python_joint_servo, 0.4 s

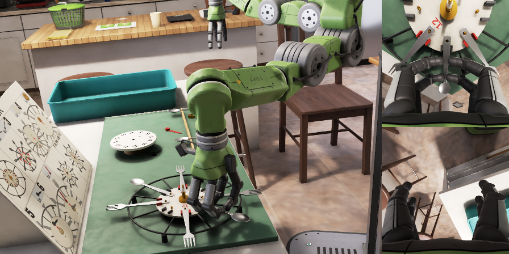R joints 32 18 64 36 105 165 -17, 516 -465 985, 0 0 -100, 0 100 0, 126, tips 18 -74 147, 18 74 147, -18 74 147, -18 -74 147. L joints 58 3 73 24 44 -124 48, 339 610 858, 0 -1 -100, -45 -89 1, 6, tips 18 12 131, 18 -10 131, -18 -9 131, -18 9 131. Torso joints 684. Base. Camera 170 1389 1362, 24 -90 -37, -97 -23 -8
right.servo_j([0.553, 0.319, 1.118, 0.629, 1.828, 2.882, -0.296])
right.gripper.move(0.126)
right.move_thumb(0.018, -0.074, 0.147)
right.move_index(0.018, 0.074, 0.147)
right.move_middle(-0.018, 0.074, 0.147)
right.move_ring(-0.018, -0.074, 0.147)
left.servo_j([1.016, 0.052, 1.268, 0.417, 0.761, -2.167, 0.844])
left.gripper.move(0.006)
left.move_thumb(0.018, 0.012, 0.131)
left.move_index(0.018, -0.010, 0.131)
left.move_middle(-0.018, -0.009, 0.131)
left.move_ring(-0.018, 0.009, 0.131)
torso.move(0.684)
base.move(0.000, 0.000, 0.000)

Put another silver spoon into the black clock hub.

left.servo_j([1.015, 0.053, 1.252, 0.421, 0.750, -2.149, 0.835])
left.gripper.move(0.000)
left.move_thumb(0.018, 0.004, 0.126)
left.move_index(0.018, 0.002, 0.123)
left.move_middle(-0.018, 0.003, 0.123)
left.move_ring(-0.018, -0.003, 0.123)
